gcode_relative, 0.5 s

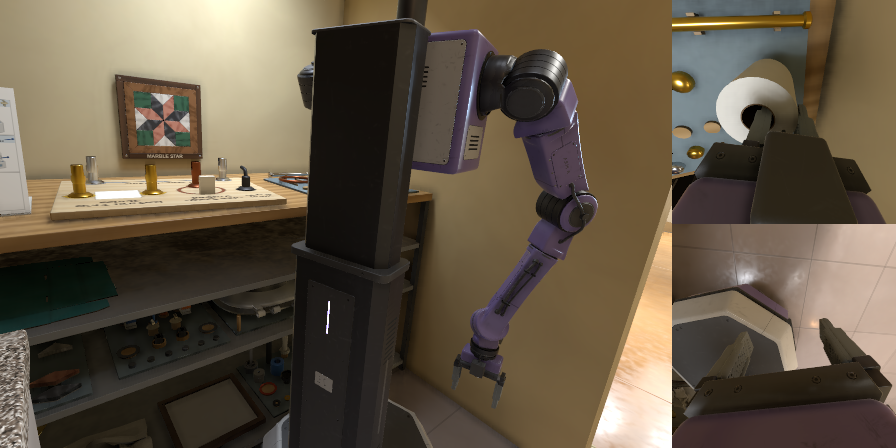R 199 -242 420, 0 0 -100, 0 -100 0, 94. L 649 441 983, 21 -9 -97, 86 -46 22, 34. Base. Camera -688 -356 1082, 80 54 -27, 58 -81 7

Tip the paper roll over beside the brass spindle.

T2 G91 G1 X-5.4 Y8.3 Z10.4 A-8.5 B-18.3 C4.1 S32.5
